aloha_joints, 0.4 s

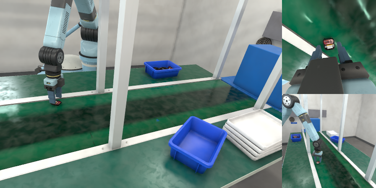R joints 77 37 -2 115 3 28 -91, 278 -567 32, 1 0 -100, 16 -99 0, 50. Camera 871 -1272 591, -19 85 -49, 95 29 14
[1.343, 0.639, -0.033, 2.006, 0.059, 0.497, -1.580, 0.53]

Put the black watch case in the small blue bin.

[1.334, 0.646, -0.041, 2.006, 0.053, 0.490, -1.572, 0.48]
